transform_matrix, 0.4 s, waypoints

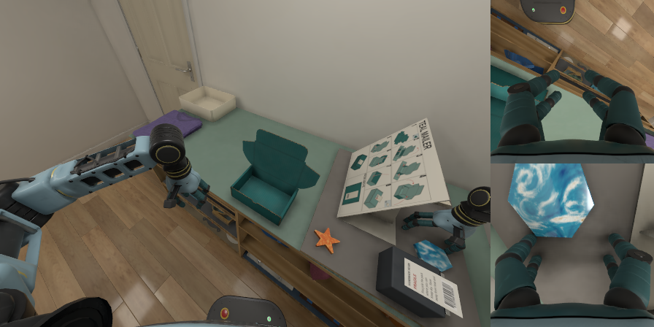R 402 -609 25, 0 -1 -100, 59 81 -1, 102, tips 19 -59 131, 19 59 131, -19 59 131, -19 -58 131. L 381 195 171, 0 0 -100, 0 100 0, 34, tips 19 25 131, 19 -25 131, -19 -25 131, -19 25 131. Base. Camera 132 6 615, 68 6 -73, 9 -100 0
right matrix: -0.808 0.590 -0.002 0.402 0.590 0.808 -0.007 -0.609 -0.003 -0.007 -1.000 0.025; gripper: 0.102; thumb: 0.019 -0.059 0.131; index: 0.019 0.059 0.131; middle: -0.019 0.059 0.131; ring: -0.019 -0.058 0.131
left matrix: -1.000 0.000 -0.002 0.381 0.000 1.000 0.004 0.195 0.002 0.004 -1.000 0.171; gripper: 0.034; thumb: 0.019 0.025 0.131; index: 0.019 -0.025 0.131; middle: -0.019 -0.025 0.131; ring: -0.019 0.025 0.131
base: 0.000 0.000 0.000

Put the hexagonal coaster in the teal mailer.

right matrix: -0.872 0.489 -0.003 0.387 0.489 0.872 -0.001 -0.604 0.002 -0.002 -1.000 0.046; thumb: 0.019 -0.060 0.131; index: 0.019 0.060 0.131; middle: -0.019 0.060 0.131; ring: -0.019 -0.060 0.131
left matrix: -1.000 0.000 -0.002 0.382 0.000 1.000 0.004 0.195 0.002 0.004 -1.000 0.170
